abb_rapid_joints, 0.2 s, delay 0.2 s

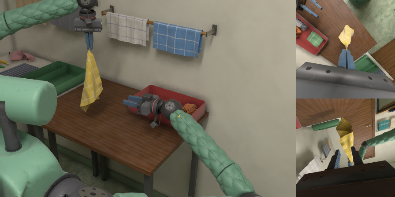R joints 68 40 -65 114 -44 33 -54, 678 77 179, -11 99 -5, -99 -11 1, 35. L joints 128 51 -96 103 118 -107 -94, 675 282 383, 0 1 -100, -52 85 0, 2. Torso joints 457. Camera -357 -710 903, 73 48 -48, 56 -83 2
T_ROB_R: MoveAbsJ [68.4,40.0,-64.5,113.8,-44.0,33.5,-53.9], vmax, fine, tool0;
T_ROB_R: g_MoveTo 34.7;
T_ROB_L: MoveAbsJ [128.4,51.4,-96.4,102.5,118.2,-107.4,-94.4], vmax, fine, tool0;
T_ROB_L: g_MoveTo 1.9;
Set_torso [456.9];

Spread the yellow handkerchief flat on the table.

T_ROB_R: MoveAbsJ [69.7,39.6,-65.6,113.9,-43.4,33.9,-54.2], vmax, fine, tool0;
T_ROB_L: MoveAbsJ [128.1,51.6,-95.4,103.5,118.5,-107.5,-108.5], vmax, fine, tool0;
T_ROB_L: g_MoveTo 3.0;
